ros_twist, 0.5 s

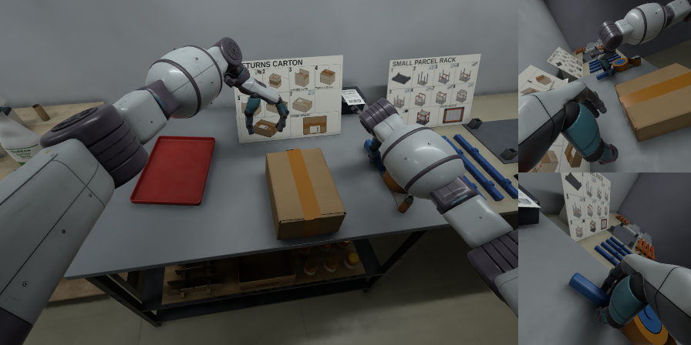R 771 -534 94, 1 -1 -100, 22 -98 1, 32, tips 22 30 153, 29 83 155, 4 81 153. L 843 -121 216, -21 0 -98, -9 100 2, 75, tips 21 -10 153, 30 -105 154, 6 -106 154. Base. Head -8 49. Camera 175 -10 755, 66 -9 -75, -13 -99 0

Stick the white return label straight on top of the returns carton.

right_twist: {linear: {x: 0.000, y: 0.000, z: 0.000}, angular: {x: 0.00, y: 0.00, z: 0.00}}
right_gripper: {position: 0.056}
right_thumb: {thumb_x: 0.000, thumb_y: -0.012, thumb_z: 0.000}
right_index: {index_x: 0.000, index_y: 0.018, index_z: 0.000}
right_middle: {middle_x: 0.001, middle_y: 0.019, middle_z: 0.002}
left_twist: {linear: {x: 0.000, y: 0.000, z: 0.000}, angular: {x: 0.00, y: 0.00, z: 0.00}}
left_gripper: {position: 0.075}
left_thumb: {thumb_x: 0.000, thumb_y: 0.000, thumb_z: 0.000}
left_index: {index_x: 0.000, index_y: 0.000, index_z: 0.000}
left_middle: {middle_x: 0.000, middle_y: 0.000, middle_z: 0.000}
cmd_vel: {linear: {x: 0.000, y: 0.000}, angular: {z: 0.000}}
head: {pan: 0.00, tilt: 0.00}
